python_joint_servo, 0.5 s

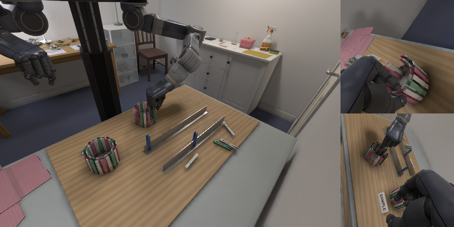R joints 68 94 -73 109 116 -71 -26, 403 -169 251, 0 0 -100, 36 93 0, 14, tips 15 26 124, 15 68 125, 7 44 74, -10 41 66, -21 39 59. L joints 57 78 -94 87 117 -72 -77, 434 170 84, -1 -7 -100, 18 98 -7, 0, tips 16 -36 124, 16 -57 126, 7 -45 63, -10 -43 56, -22 -41 51. Torso joints 598. Base. Camera 942 -14 473, -70 36 -61, 42 90 4
right.servo_j([1.182, 1.640, -1.266, 1.907, 2.016, -1.242, -0.449])
right.gripper.move(0.014)
right.move_thumb(0.015, 0.026, 0.124)
right.move_index(0.015, 0.068, 0.125)
right.move_middle(0.007, 0.044, 0.074)
right.move_ring(-0.010, 0.041, 0.066)
right.move_little(-0.021, 0.039, 0.059)
left.servo_j([0.988, 1.353, -1.648, 1.523, 2.049, -1.265, -1.341])
left.gripper.move(0.000)
left.move_thumb(0.016, -0.036, 0.124)
left.move_index(0.016, -0.057, 0.126)
left.move_middle(0.007, -0.045, 0.063)
left.move_ring(-0.010, -0.043, 0.056)
left.move_little(-0.022, -0.041, 0.051)
torso.move(0.598)
base.move(0.000, 0.000, 0.000)

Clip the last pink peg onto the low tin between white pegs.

right.gripper.move(0.015)
right.move_thumb(0.015, 0.027, 0.124)
right.move_index(0.014, 0.068, 0.125)
right.move_middle(0.006, 0.044, 0.074)
right.move_ring(-0.010, 0.041, 0.065)
left.servo_j([0.991, 1.357, -1.642, 1.528, 2.049, -1.269, -1.336])
left.gripper.move(0.014)
left.move_thumb(0.016, -0.026, 0.124)
left.move_index(0.015, -0.068, 0.125)
left.move_middle(0.007, -0.044, 0.068)
left.move_ring(-0.010, -0.041, 0.060)
left.move_little(-0.021, -0.040, 0.055)
